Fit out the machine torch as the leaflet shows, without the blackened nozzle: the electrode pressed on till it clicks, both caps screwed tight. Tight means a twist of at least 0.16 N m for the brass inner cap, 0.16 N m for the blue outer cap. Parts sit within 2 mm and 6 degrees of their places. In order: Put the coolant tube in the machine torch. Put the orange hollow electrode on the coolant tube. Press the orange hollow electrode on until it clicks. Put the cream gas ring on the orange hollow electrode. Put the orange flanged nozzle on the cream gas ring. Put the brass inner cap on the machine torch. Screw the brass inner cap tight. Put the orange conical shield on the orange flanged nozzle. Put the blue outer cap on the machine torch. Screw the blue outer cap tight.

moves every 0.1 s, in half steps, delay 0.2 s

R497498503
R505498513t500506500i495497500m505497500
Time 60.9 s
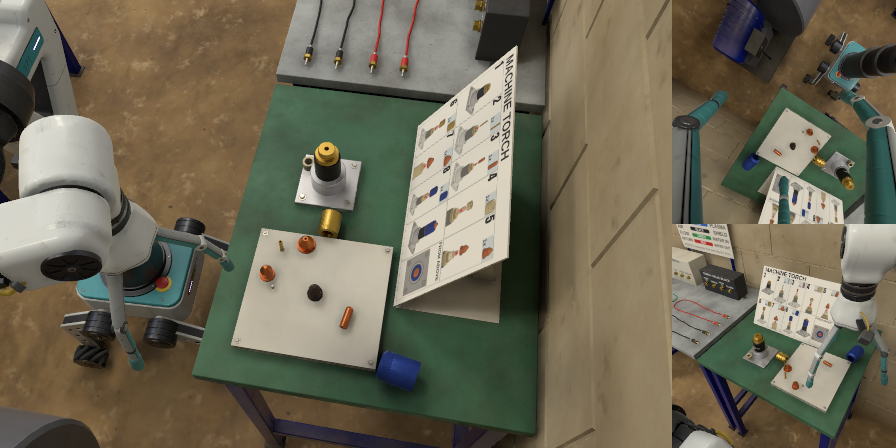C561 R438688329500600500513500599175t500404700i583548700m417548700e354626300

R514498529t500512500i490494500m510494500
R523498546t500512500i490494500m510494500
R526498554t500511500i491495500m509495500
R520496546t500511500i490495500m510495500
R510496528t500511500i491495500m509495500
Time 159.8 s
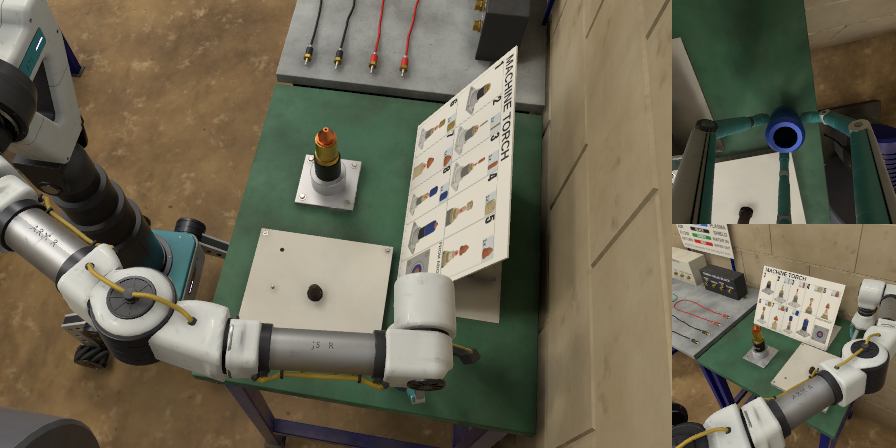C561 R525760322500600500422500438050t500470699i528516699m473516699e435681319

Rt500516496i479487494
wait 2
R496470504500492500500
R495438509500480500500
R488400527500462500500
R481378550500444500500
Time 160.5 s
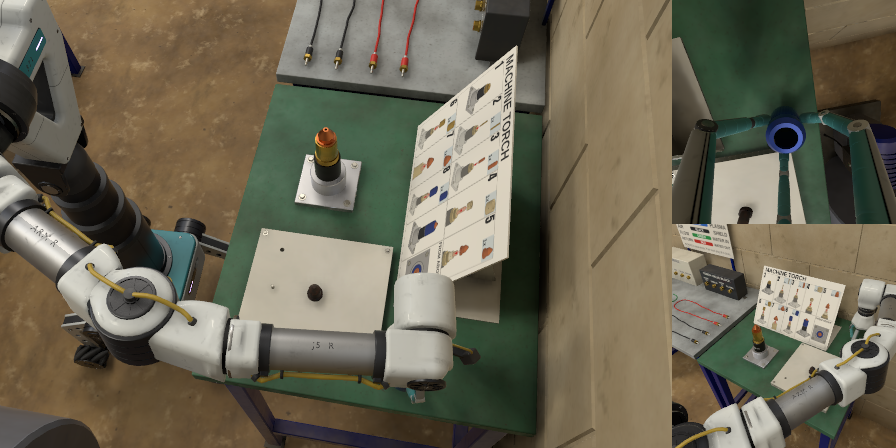C561 R525759322500600500422500437048t500472699i528516699m474515699e435680319

R468378585500424500500
R460392611500410500500
R453416628500402500500
R453436633501400501500
R452448635500398503500
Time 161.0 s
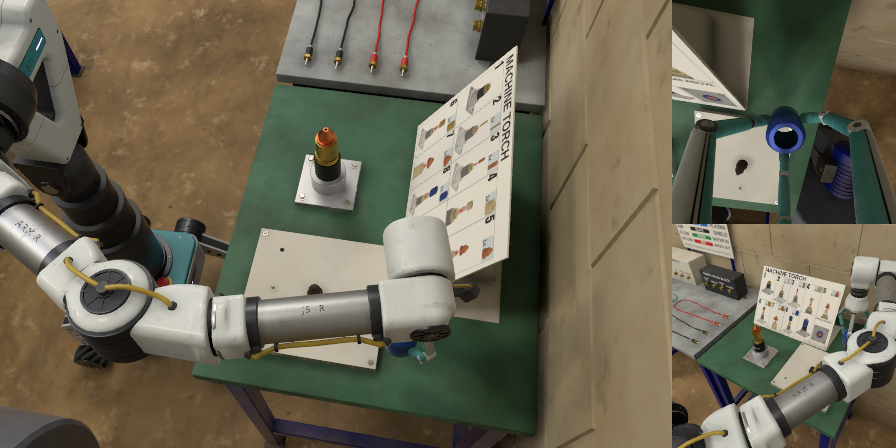C561 R520736336501600500462500408048t500472699i528516699m474515699e432668317

R453454633500396503500e511476521
R453456631501396501500
R454456629501396501500
R454458629501396501500
R454458629500396500500
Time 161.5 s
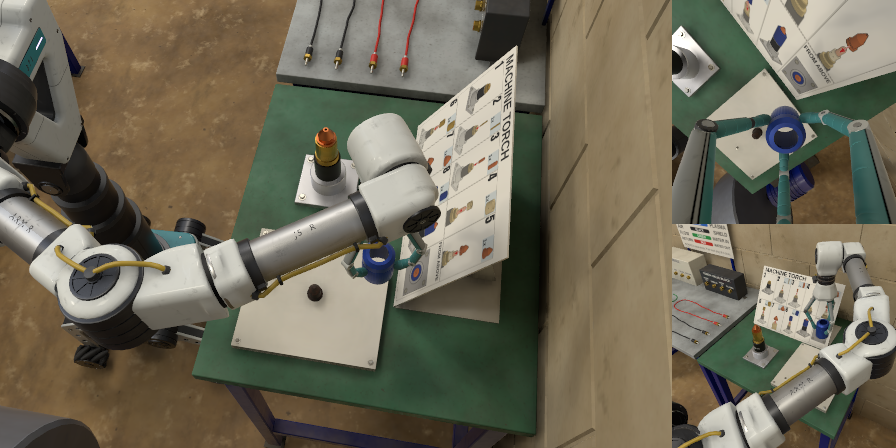C561 R510726364500600500535500406048t500472699i528516699m474515699e433663321

R452456635500396500500
R450454639500398500500
R449452644501400501500
R448452648500404503500
R448454645501414501500e533476579
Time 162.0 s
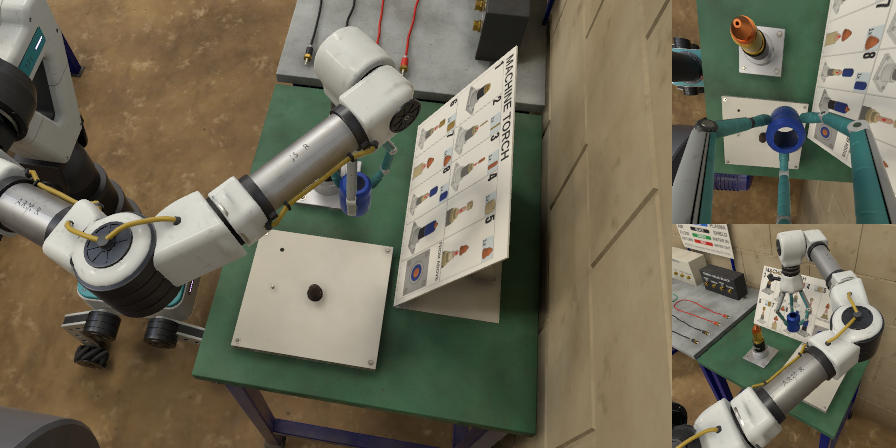C561 R501717392501600500590499456048t500472699i528516699m474515699e440659331

R450462636500426500500e529476578
R460486605500446500500
R472506572500466500500
R484514537501482501500
hold
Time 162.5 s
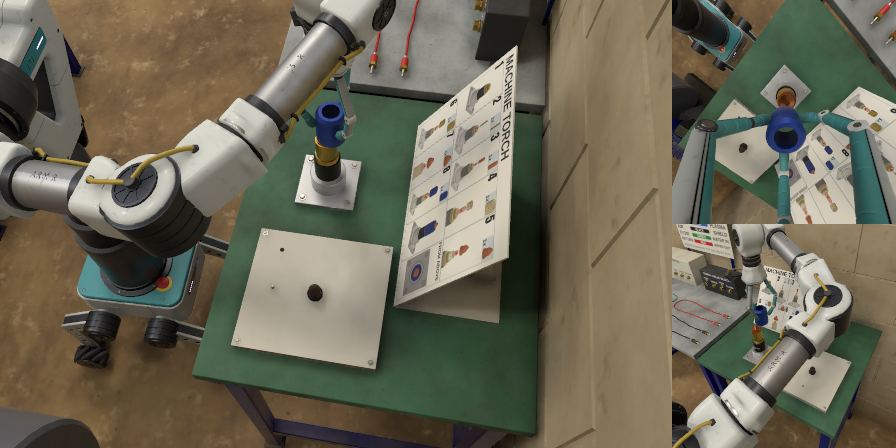C561 R492710419500600500599500510048t500472699i528516699m474515699e445655346

R497502506
hold
hold
hold
Ri478488494
R499498501
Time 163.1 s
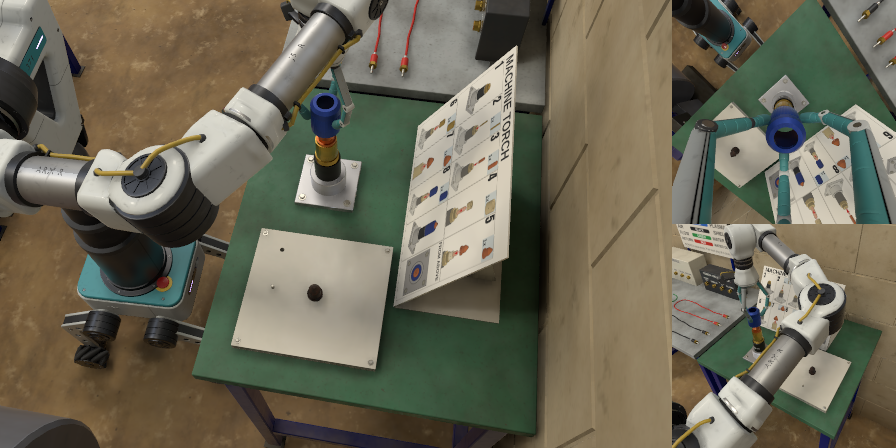C561 R491712422499600500599501515048t500472699i528516699m474515699e446656347

hold
hold
R496512502500500497500
R494526500
R493538499500500497500
R494540500
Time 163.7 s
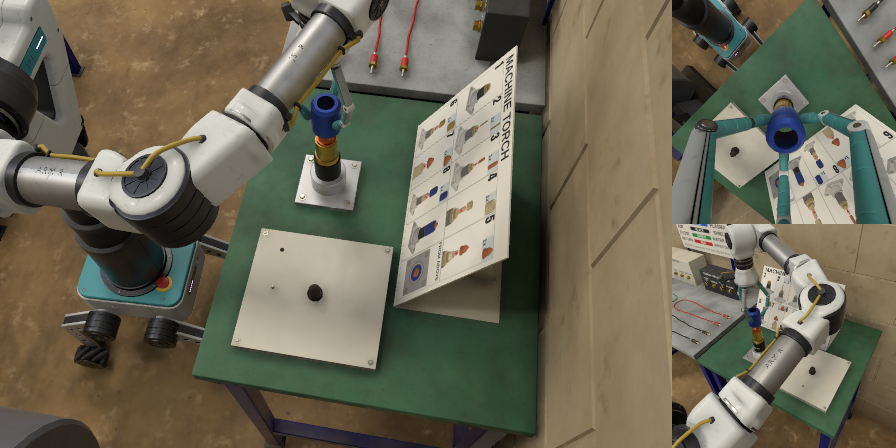C561 R491714422500600500599500515048t500472699i527517699m473515699e446657346

R496540502
R497540503
R497540503
R497540503t500515497i479487493m522488493
R497540503
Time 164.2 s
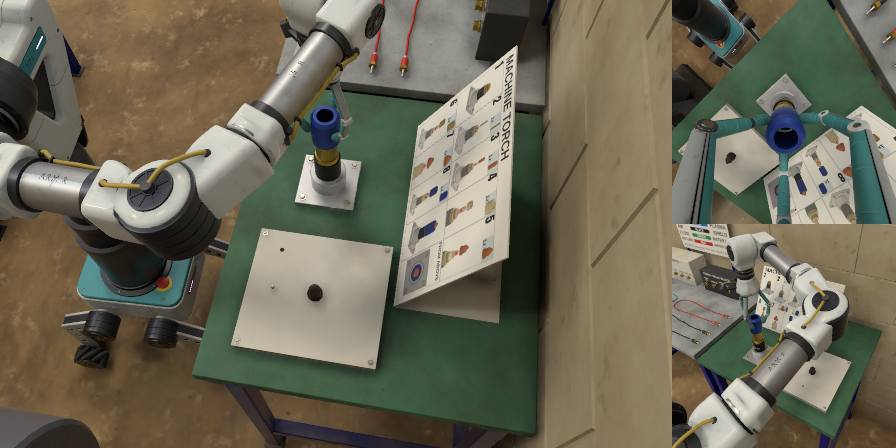C561 R490722421501600500599499515048t500472699i527517699m473515699e446662344

R497536503
R499522501
hold
hold
hold
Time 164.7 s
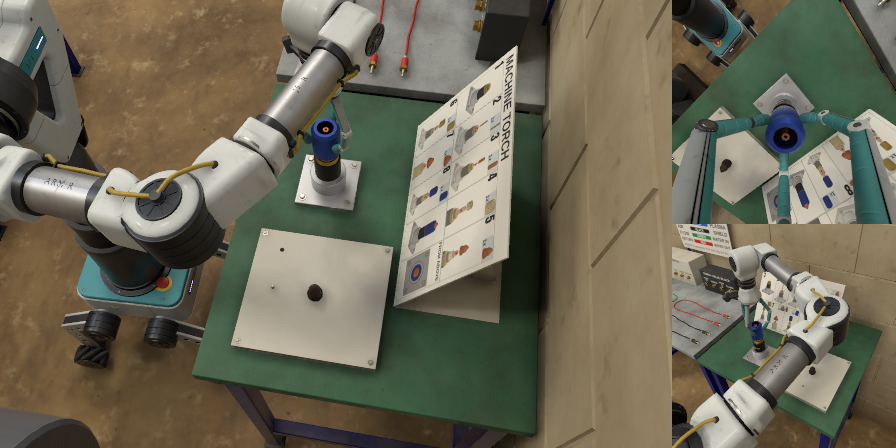C561 R490730421501600500599499515048t500472699i527516699m474515699e447665344

R497500503
R497502503
R497506503
R499508501
R499510501
R499510501
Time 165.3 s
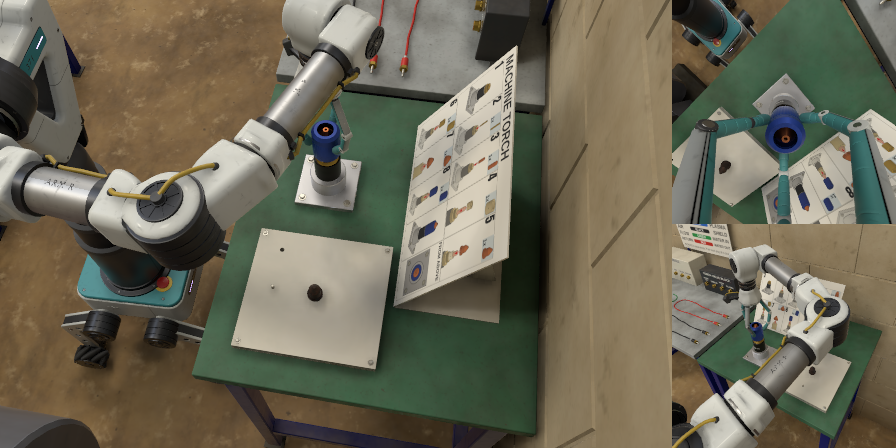C561 R490731421501600501599499515048t500472699i527516699m474515699e447666343

R497510503
R497510503
R497508503
hold
R497502503
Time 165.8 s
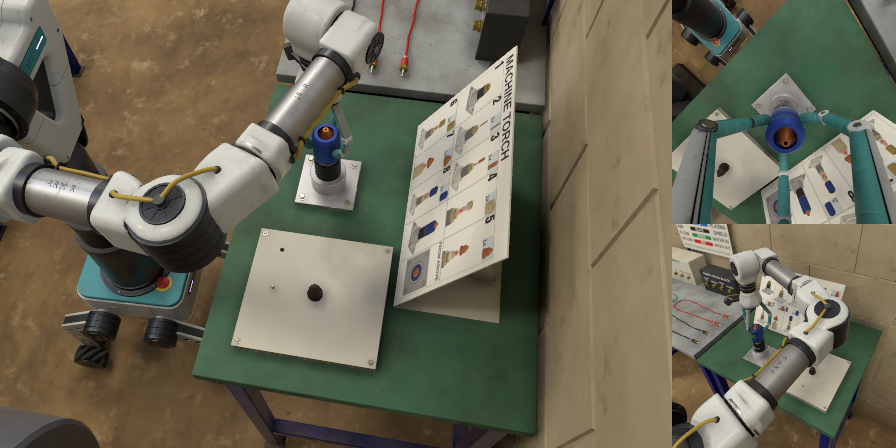C561 R490734421501600500599499515048t500471699i527516699m473515699e447667343

hold
R499498501
hold
hold
R497498503
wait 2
R497500503500506500500
R497500503500516500500
R499500504499540499500
R497500506499566499500
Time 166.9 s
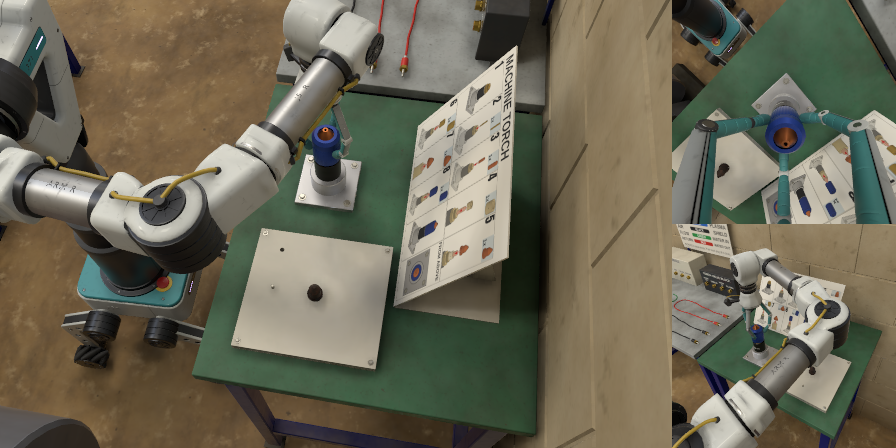C561 R490734421501600501599499514048t500472699i527516699m474515699e447667343

R497500506499594499500
R497500506501614499500
R497500506501626499500
R497500506500630500500
R499500507500632500500e499486504
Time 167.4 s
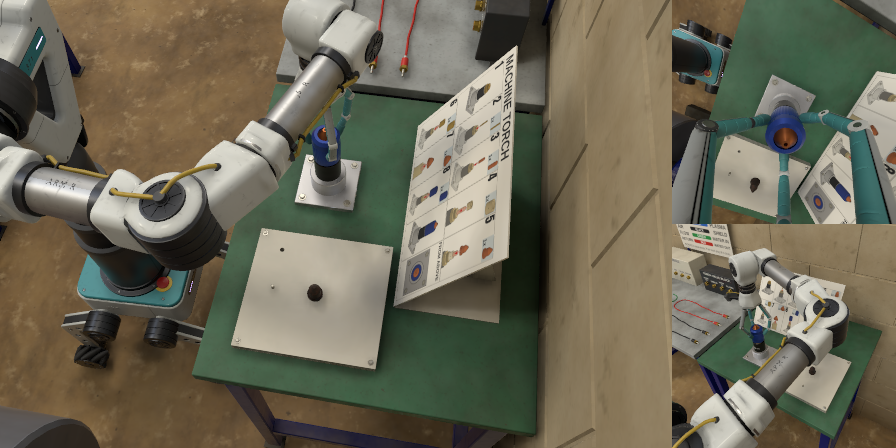C561 R490734422501600500591499458048t500472699i527516699m474515699e447666344

R500500506500632500500
R500500506500632500500
R500500506500632500500
R500500506500630500500
R500500506499630499500
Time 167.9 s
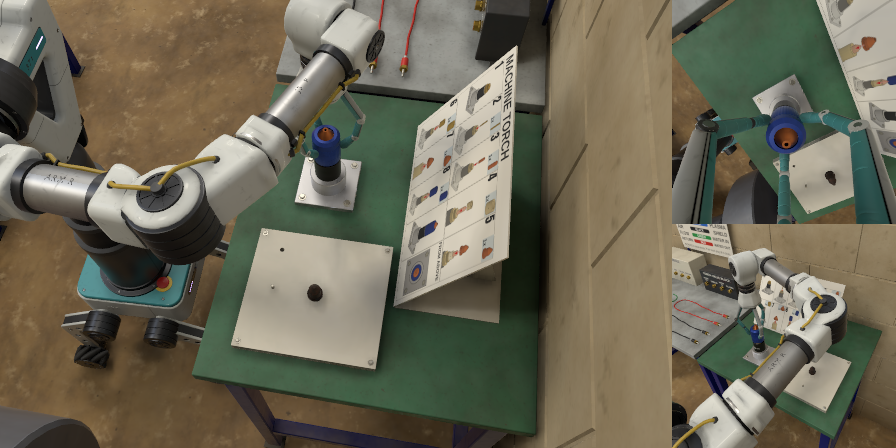C561 R490734422500600499518499402048t500472699i528516699m474516699e447663345

R502500504499630499500
R502500504500632500500t499514497i479488494m522485493
R500500503500632500500e497486500
R500500503500632500500
R500500503500632500500
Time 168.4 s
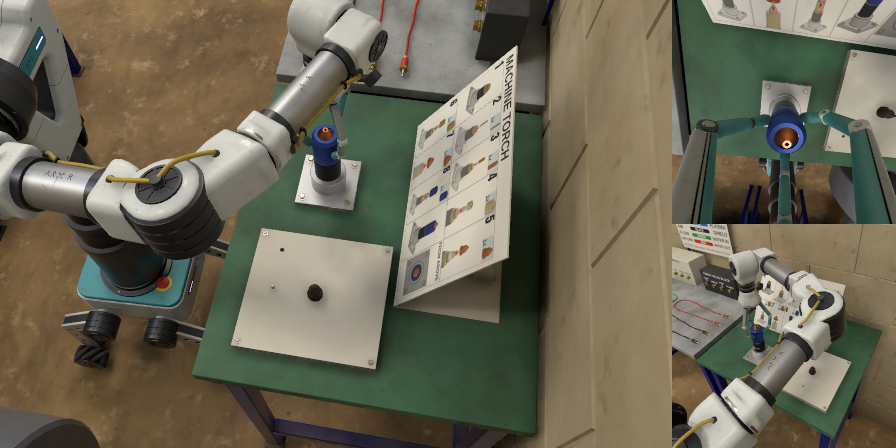C561 R491734422499600499438499421048t500472699i529516699m474516699e447662346

R500500503500632500500
R500500500500632500500
R499500501500630500500t499515496i477490494
R499500501500630500500
R499500501500632500500
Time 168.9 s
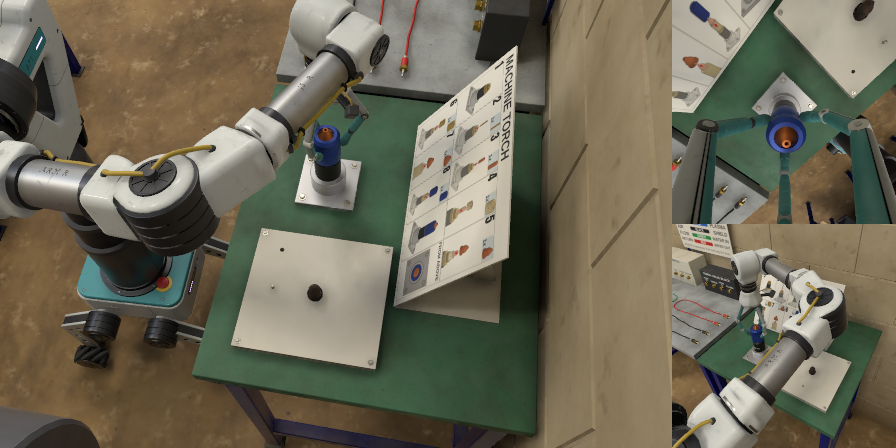C561 R491734422499600500401499515048t500472699i529515699m475516699e446658346

R497500500500632500500e494484497
R497500500500632500500
R496500502500630500500
R496502502500628500500t499511497i483493496m515489495
R496502502500618500500t500504499i494498499m505496499
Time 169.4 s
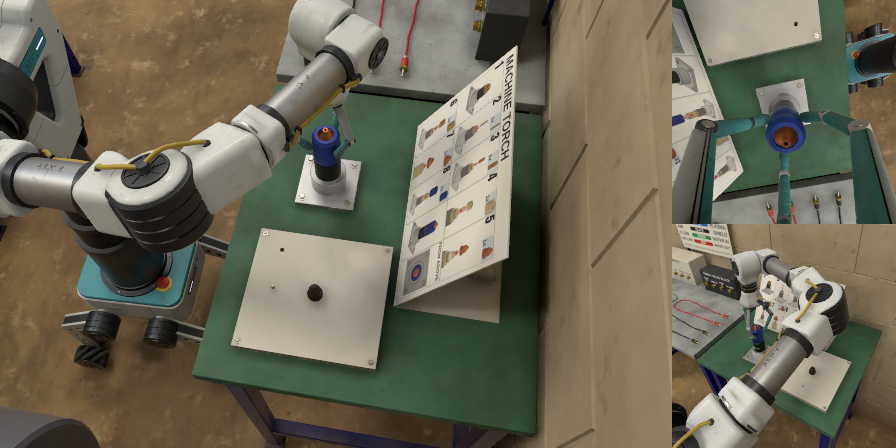C561 R491734421499600501454499589048t500471699i529515699m475515699e445654345

R497500503500598500500t500499500i501500500m500501500
R497500503500538500500i502501500m499501500e497494497
R497500503500476500500t500499500i502501500m499501500
R497500503500420500500t500498500i502501500m498501500
R497500503500390500500t500495500i503502500m496503500
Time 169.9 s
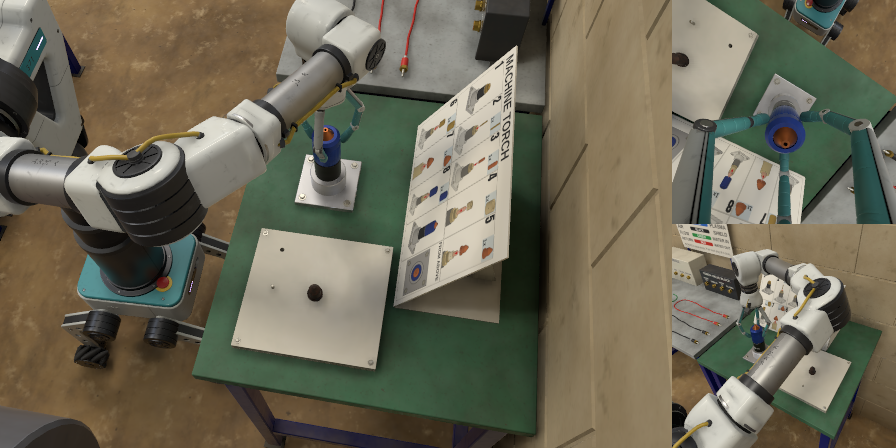C561 R491734421500600501518499598052t500469699i530516699m473516699e444652345

R499498504500374500500t500494500i501502500
R499498504500370500500t500497500i500501500
R500496503500368500500m499500500
R497498503500368500500e504516498
R499498501500368500500
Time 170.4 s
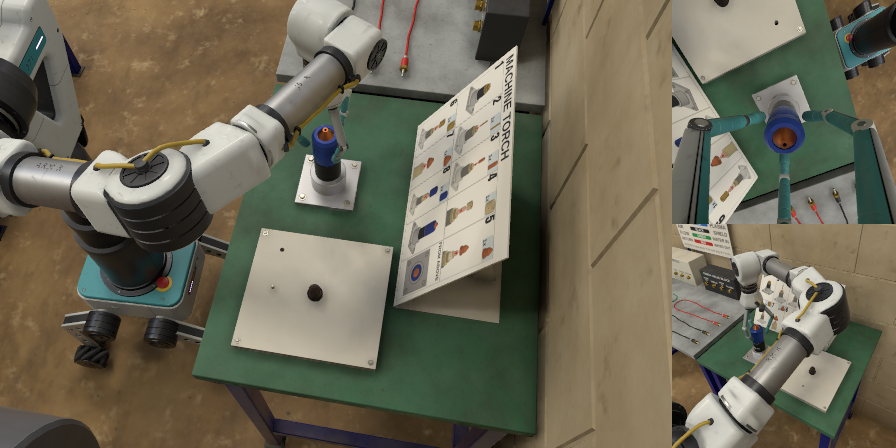C561 R491734422499600501440499580061t500463699i532518699m469519699e445657345

R497498503500370500500
R497498503500370500500
R497498503500368500500
R497498503499368499500
R496498504499368499500
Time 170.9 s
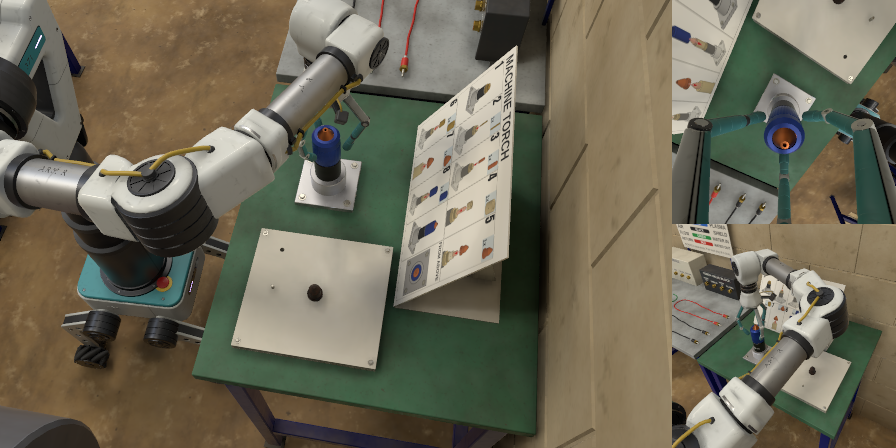C561 R491734422498600500400498498061t500463699i532518699m468518699e446660345

R499498504500368500500
R497498503500368500500
R497498503500368500500
R497498503500368500500e501508499
R497498503500368500500
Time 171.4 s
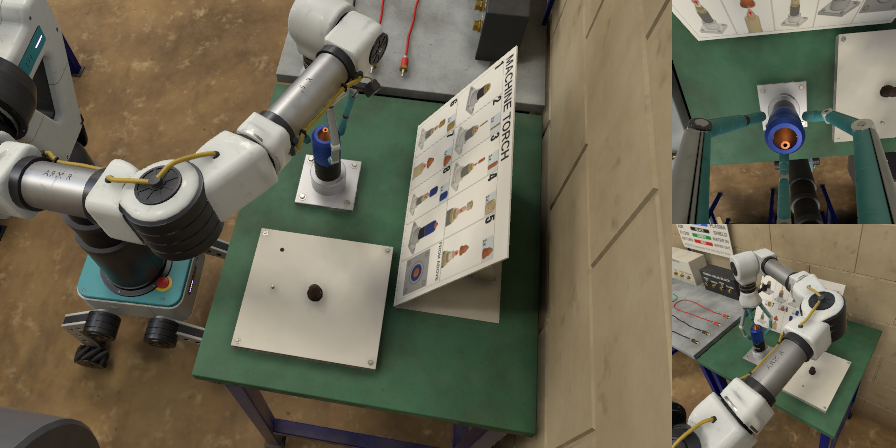C561 R491734422499600499444499417061t500463699i532518699m468518699e447663345

R497498503500368500500
R497498503500370500500
R499498501500370500500
R499498501500370500500
R497498503500368500500
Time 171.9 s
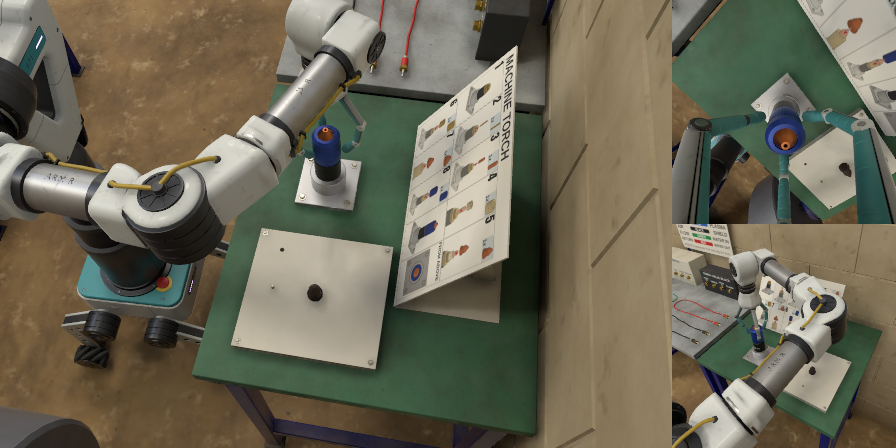C561 R491734422500600499535499407061t500463699i532518699m468518699e447665345

R497498503500368500500
R497498503500370500500t500502501i498499501m502499501
R497498503500380500500t500504501i496498501m504498501e501508499
R497498503500398500500t500505500i496498500
R499498501500432500500t500506500i495497500m505497500
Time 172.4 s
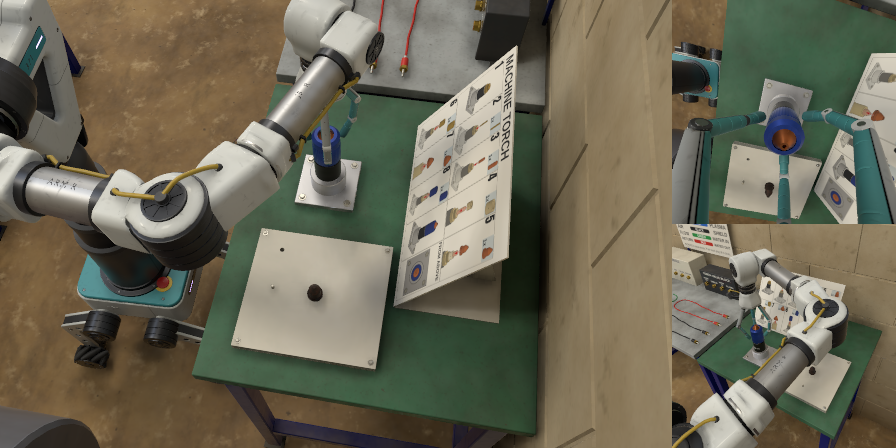C561 R491734422501600500594499466060t500464699i532518699m469518699e447667344

Rt500506500i495497500m501500500
Rt500501500i495497500m500500499
Rt500503499i498499499m504498499
Rt500509497i491495497m513493497
Rt500516496i484491495m520489495
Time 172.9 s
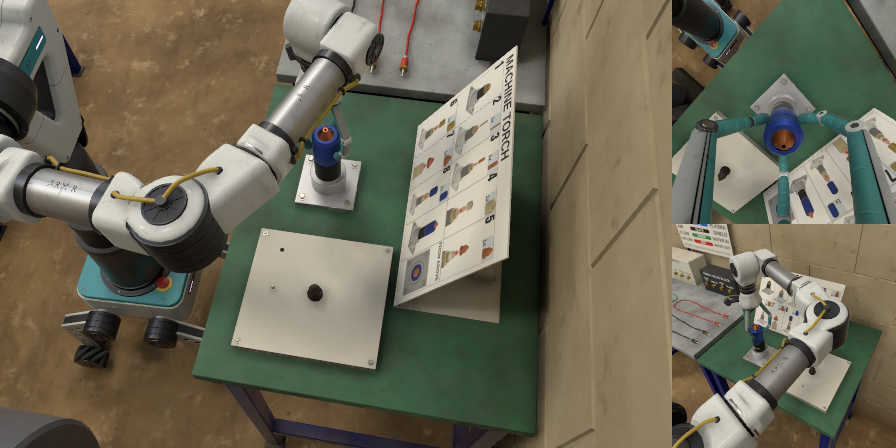C561 R491734422501600501599499512051t500469700i526515700m470517700e447668344

Rt500519495i479488493m524487493
R497498503499504499500m523486493
R497498503499532499500
R499498501500564500500m522486493
R499498501500598500500m522485493
R499498501500622500500
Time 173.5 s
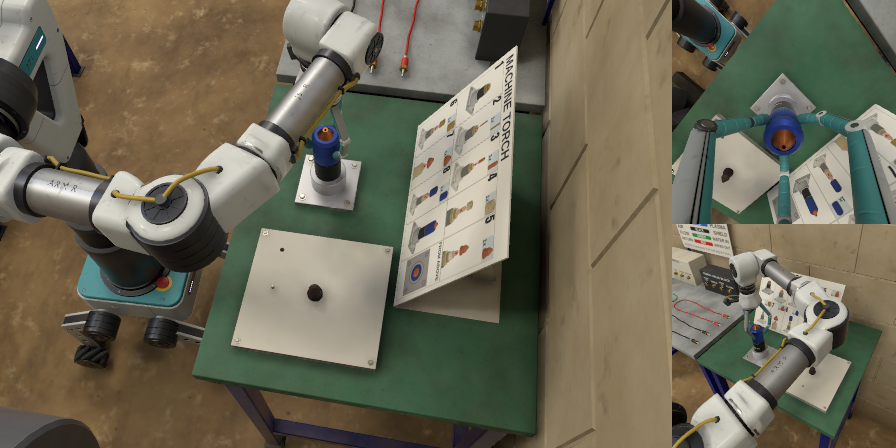C561 R491735422501600500600499503048t500470699i525514699m472517700e447668344

R497498503500634500500e500486506
R497498503500640500500
R497498503500640500500i478488493m521483493
R497498503500640500500
R496498504500640500500
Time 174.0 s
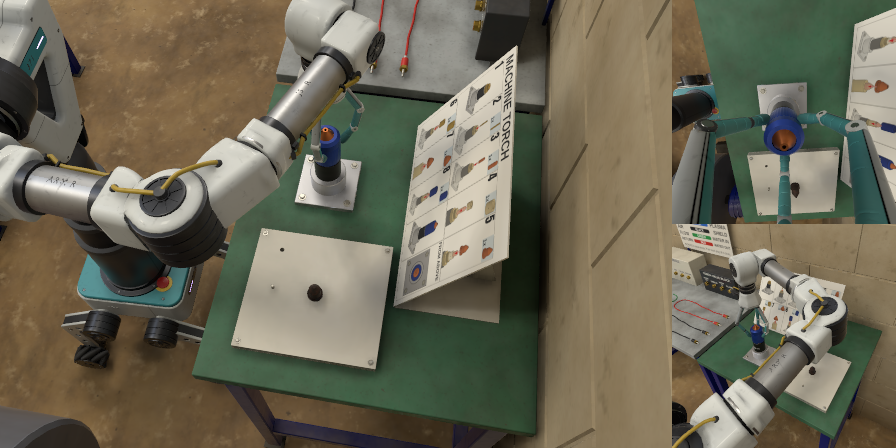C561 R491735422501600499557499418048t500471699i525514699m473517699e447665345

R494498503500640500500
R494498503500640500500
R495498506500642500500e499486504
R495498506500642500500i478489493m520483493
R495498506500640500500
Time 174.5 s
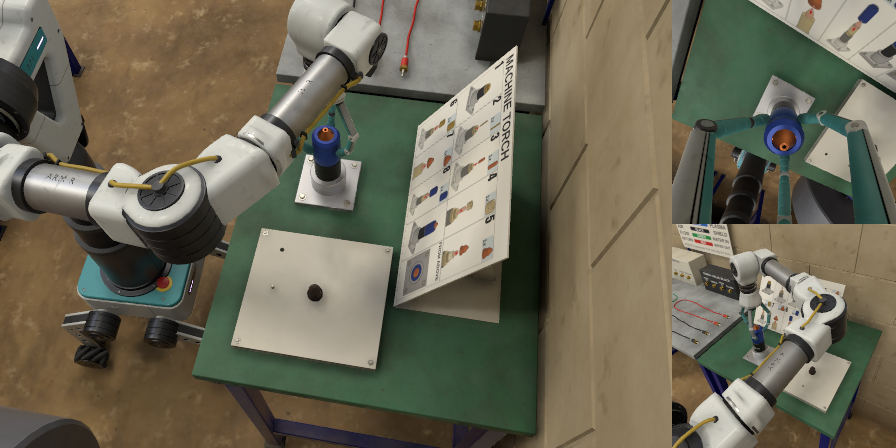C561 R491735421500600499460499408048t500471699i525514699m473517699e447663345

R495498506500640500500
R495498506500640500500
R496498507500640500500m519482494
R496498507500640500500e496484499
R496498507501640499500
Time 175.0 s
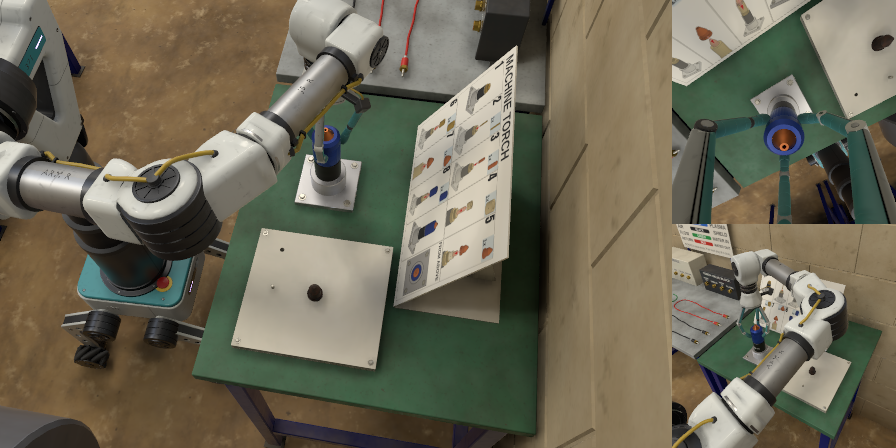C561 R491735421499600499401499486048t500470699i525514699m473516699e447660345

R496498507501642499500
R498498509500642500500
R498498509500640500500i477490493
R499498510500640500500
R499498507501638499500t500514497i483493495m514487495e493476502
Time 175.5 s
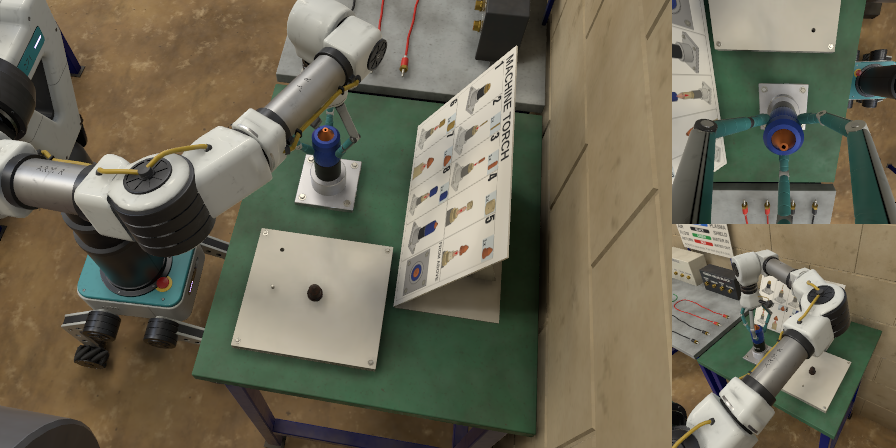C561 R490735421499600501429499571048t500470699i525514699m473516699e446657345

R499498507501628499500t500505499i494497499m505496499
R500498506501604499500t500500499i501500500m500501500
R500498506500542500500t500499500i501501500m499501500
R500498506500476500500t500499500i501502500m498501500
R499498504500420500500t500499500i501502500m497501500
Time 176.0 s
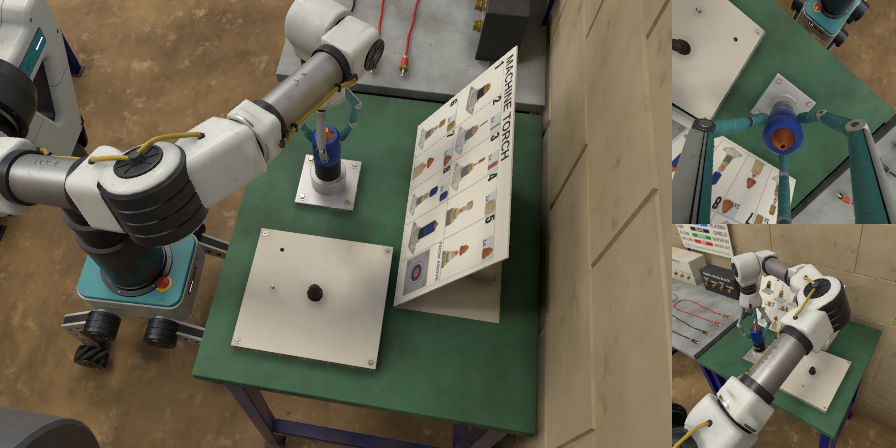C561 R491735422500600501512499599052t500467699i527514699m472517700e444652346

R500498503500390500500t500497500i504503500m497502500
R499498501500374500500i504503500
R499498501500370500500t500498500
R499498501500368500500
R497498503500368500500i501501500
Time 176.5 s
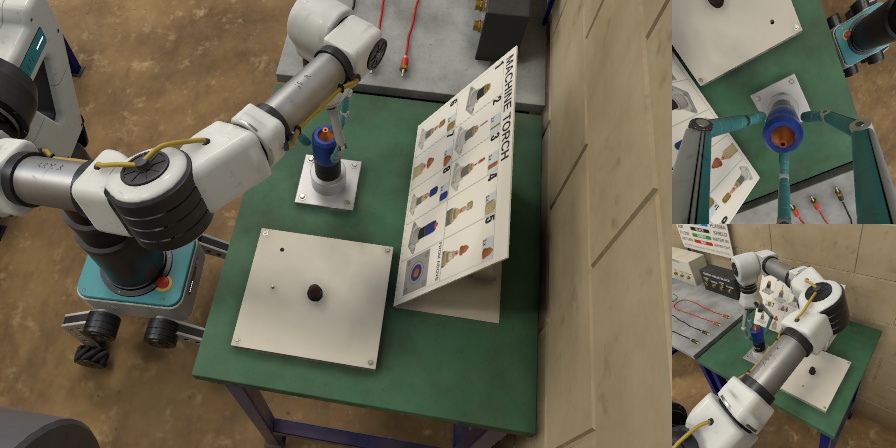C561 R491735422499600501443499582060t500463699i531518699m469518699e445656345

R497498503499366499500
R497498503499366499500e504514501
R497498503500366500500
R497498503500368500500
R497498503500368500500
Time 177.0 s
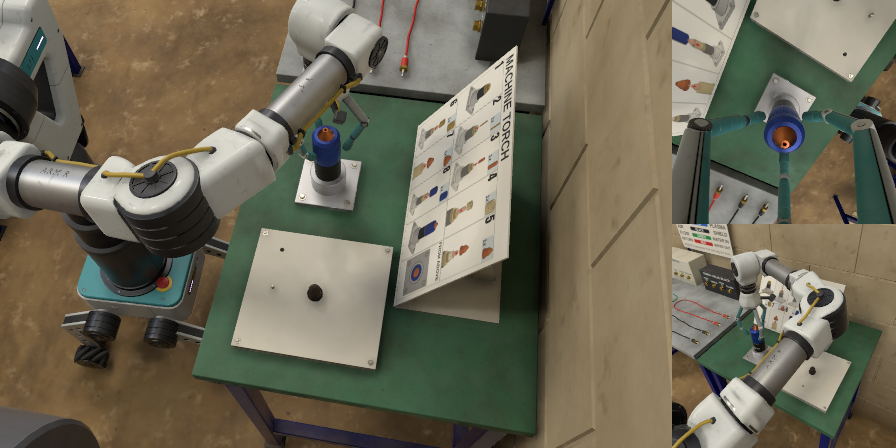C561 R491735422499600500400499509061t500463699i532518699m469518699e446659345

R497498503500368500500
R499498501500366500500
R499498501500366500500e501508499
R497498503500368500500
R497498503500368500500
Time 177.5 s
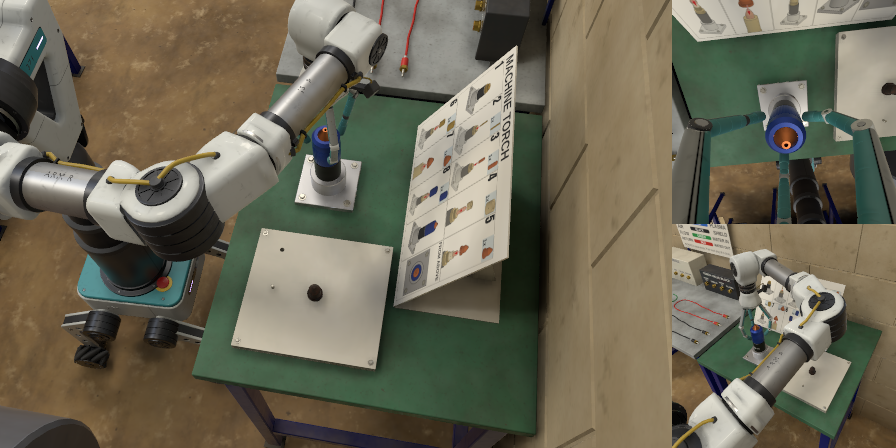C561 R491735422499600499443499418061t500463699i532518699m469518699e447663345

R497498503500368500500
R499498501500368500500
R499498501500368500500
R499498501500366500500
R497498503500366500500
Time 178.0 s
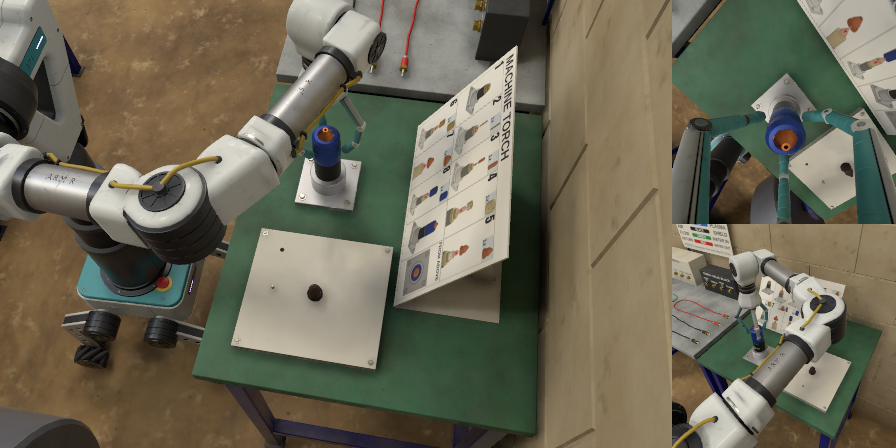C561 R491735422500600499535499406061t500463699i532518699m469518699e447665345

R497498503500366500500
R499498501500368500500
R499498501500370500500t500502500i498499500m502498500e498508493
R499498501500380500500t500504500i496498500m504497500
R497498503500398500500t500504500
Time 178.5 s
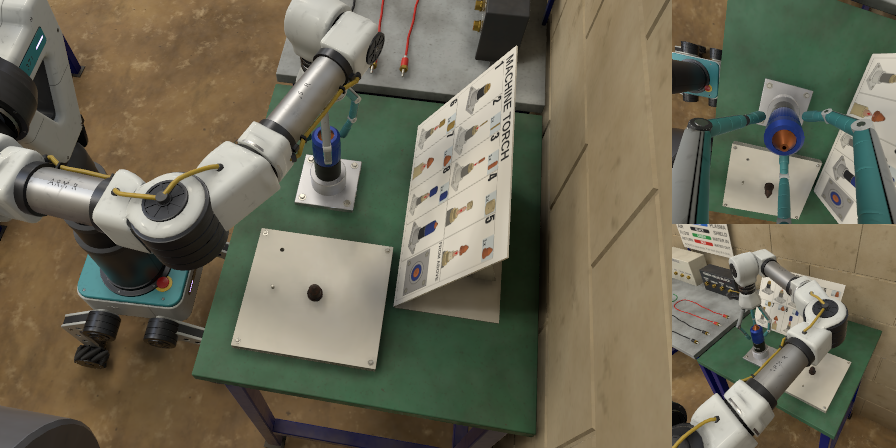C561 R491735422501600500597499475060t500463699i531518699m469518699e448668344

R497498503500432500500t500504500i496498500m504498500
Rt500504500i496498500m500501500
Rt500504500i496498500
Rt500499500i496498500
Rt500503499i497497499m506497498
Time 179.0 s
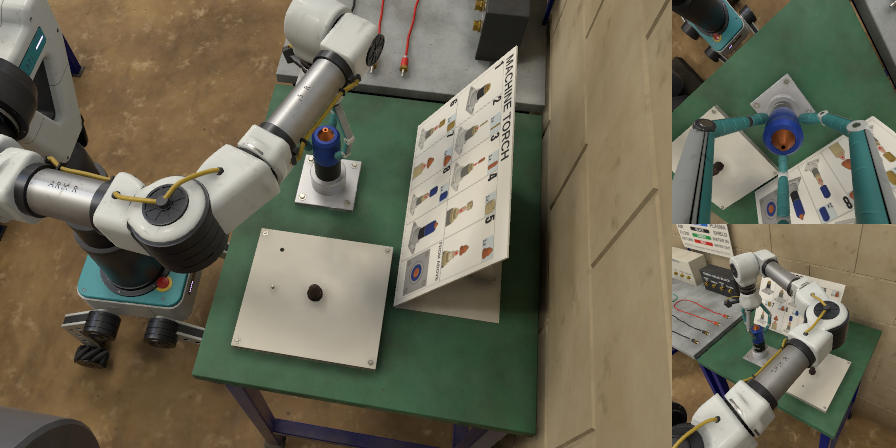C561 R491735422501600501598499522052t500468699i526516699m470517700e448668344

Rt500510498i490493497m515492497
R499498501500516500500t500517496i482489494m521488494
R497498503500544500500t500518496i480489494m522487494
R497498503500578500500
R497498503499604499500t500516496
R497498503499622499500
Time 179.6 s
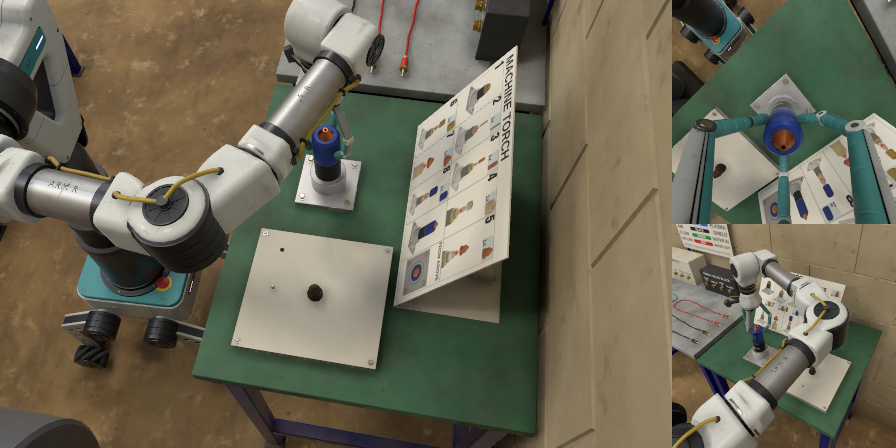C561 R491735422501600500600499508048t500470699i525514699m472516699e448668344

R497498503500628500500i479489494m521486494e499488501
R497498503500632500500
R497498503500632500500
R497498503500634500500
R497498503500634500500m520485494
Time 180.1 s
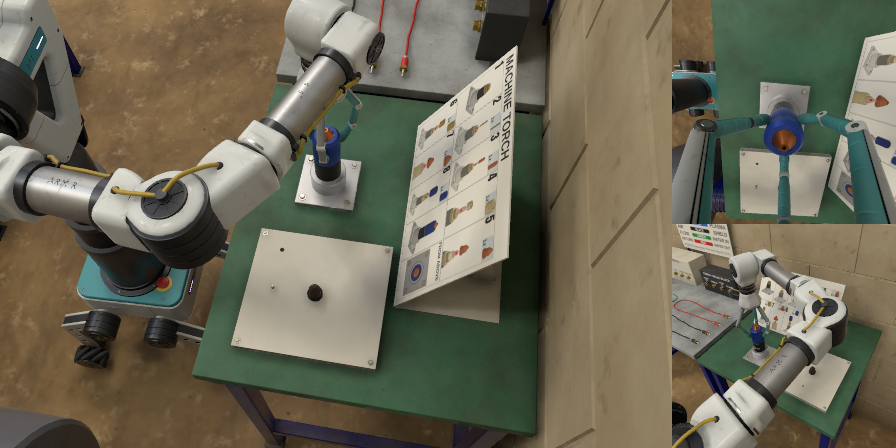C561 R491735422501600499570499428048t500471699i525515699m472517699e447666345

R494498503500634500500
R494498503500632500500
R494498503500632500500e497486500
R496498504500632500500
R495498506500632500500i477490493m518484494
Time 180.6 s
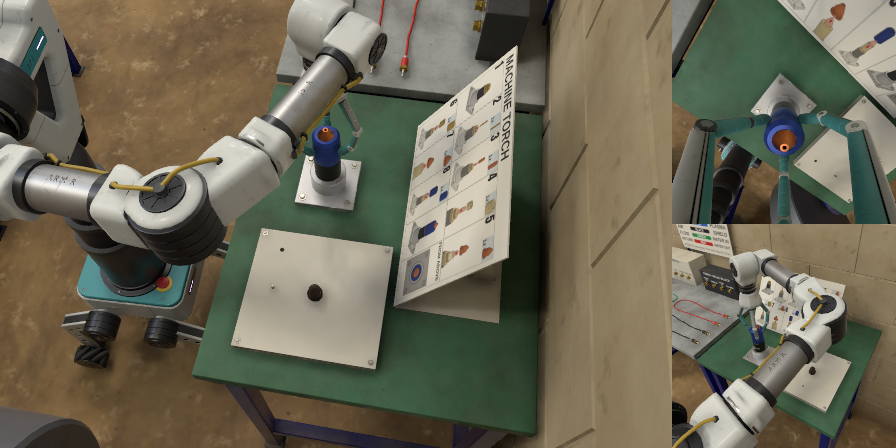C561 R491735422500600499481499402048t500471699i526515699m473517699e447664345

R495498506500632500500
R495498506500634500500
R495498506500634500500
R496498507500634500500
R496498507500632500500e496484499
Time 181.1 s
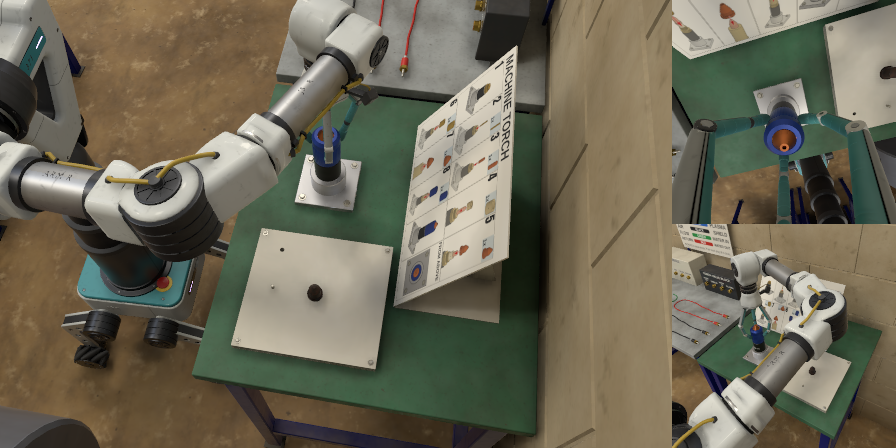C561 R491735421499600499408499460048t500470699i525515699m472516699e447661345

R498498509501632499500
R498498509501632499500
R498498509501632499500
R498498509500632500500
R498498509500632500500
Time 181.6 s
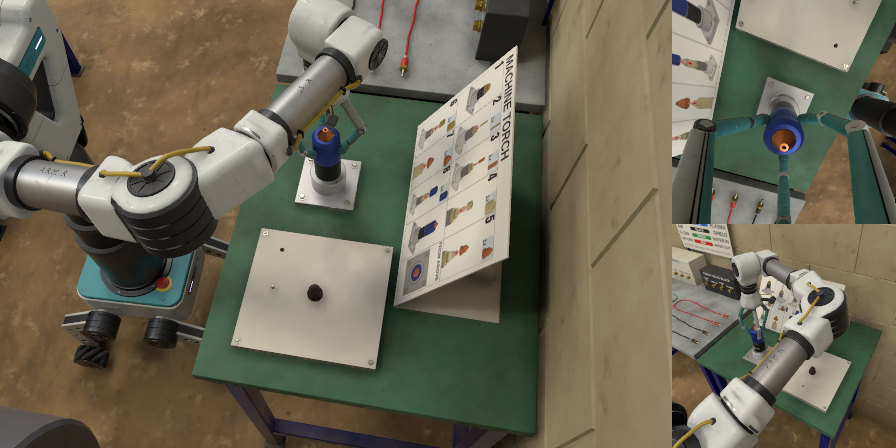C561 R491735421499600500415499552048t500470699i525515699m472515699e446657345

R500498508500634500500
R499498507501626499500t500508498i489495497m510493497e491476498
R500498506501614499500t500501500i500500501m500501500
R500498506t500499500i501501500m499501500
R500498506500506500500i501502500m498501500
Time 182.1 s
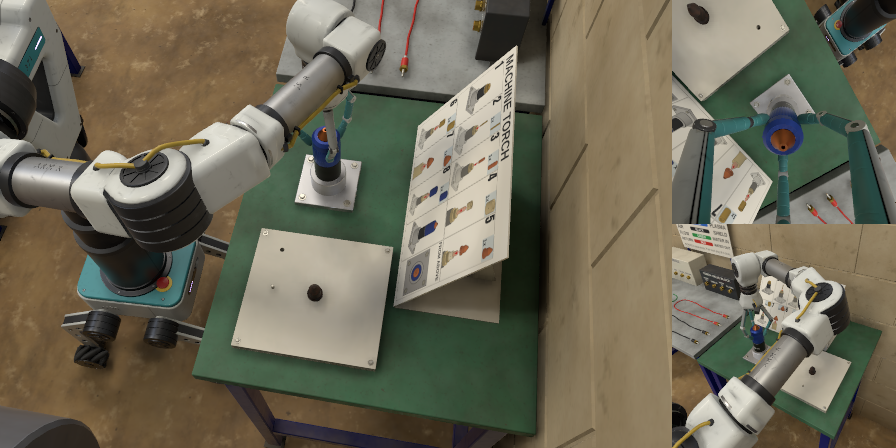C561 R490735422499600501492499600049t500468699i525514699m472515699e445653346

R499498504500442500500t500499500i501502500
R500498503500396500500t500499500i502502500m497501500
R499498501500374500500t500498500m498501500
R499498501500366500500
R499498501500364500500
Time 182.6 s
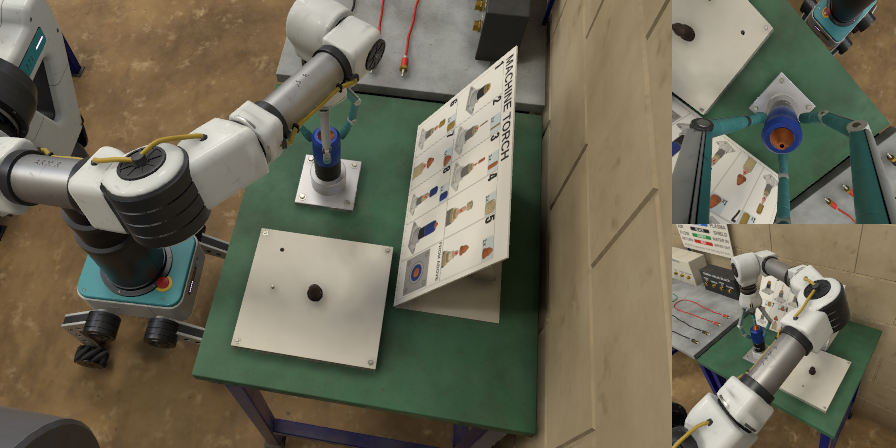C561 R491735422499600501476499597056t500465699i528516699m469516699e445655345

R497498503500364500500i503502500
R499498501499362499500m500501500
R497498503499362499500
R497498503500362500500
R497498503500362500500e504514501
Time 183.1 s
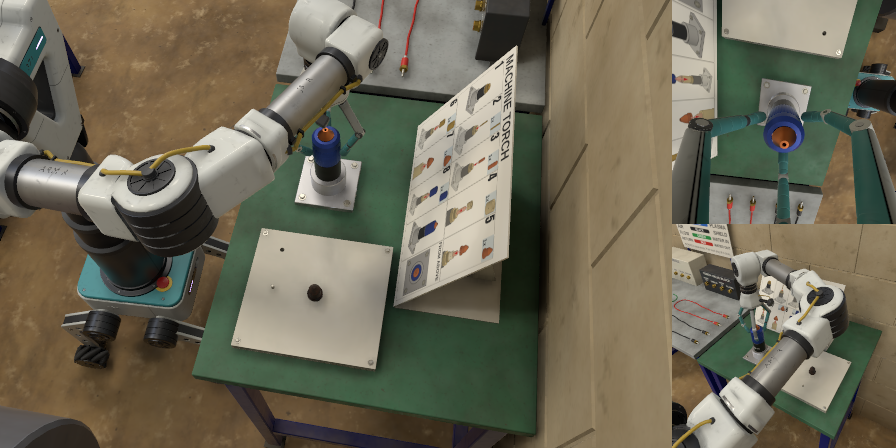C561 R491735422499600500406499533060t500464699i531518699m468517699e446660345

R497498503500362500500t500499500
R499498501500364500500
R497498503500364500500m500501500
R499498501500364500500
R497498503500362500500
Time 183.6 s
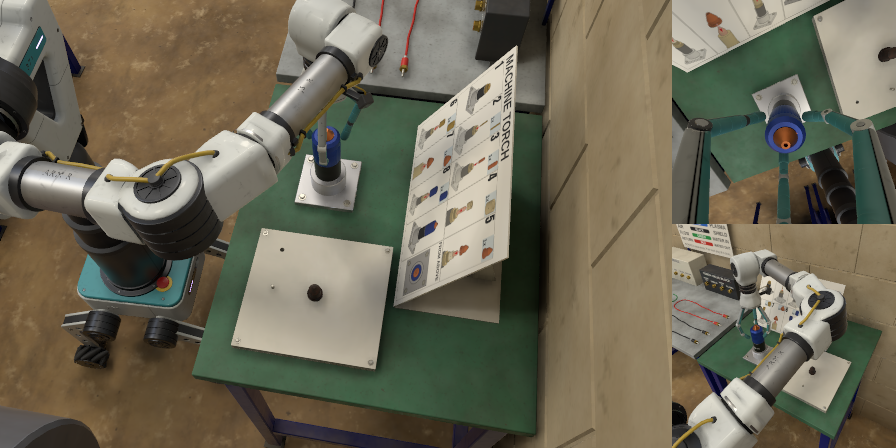C561 R491735422499600499421499439061t500463699i532518699m468518699e447662345

R497498503500362500500
R497498503500362500500e501508499
R499498501500362500500
R499498501500362500500
R499498501500362500500
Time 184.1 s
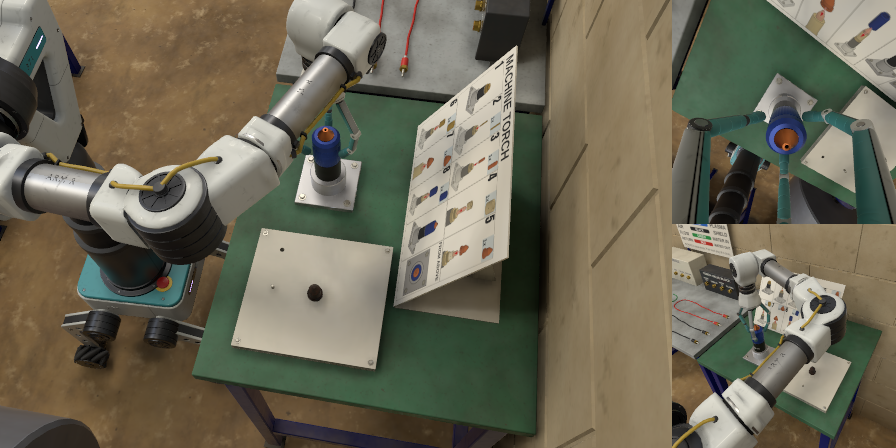C561 R491735422500600499508499400061t500463699i532518699m469519699e447665345

R499498501500364500500
R497498503500364500500
R499498501500364500500
R499498501500362500500
R499498501500370500500t500504500i496497500m504498500
